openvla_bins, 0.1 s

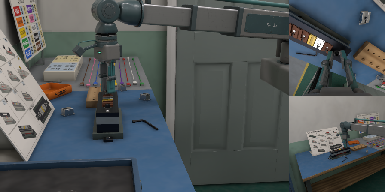R -111 -25 1174, 1 97 26, -61 -20 77, 20. Base. Camera 1217, 0 -97 -25

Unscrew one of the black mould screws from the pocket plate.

128 128 128 128 128 128 1 128 128 128
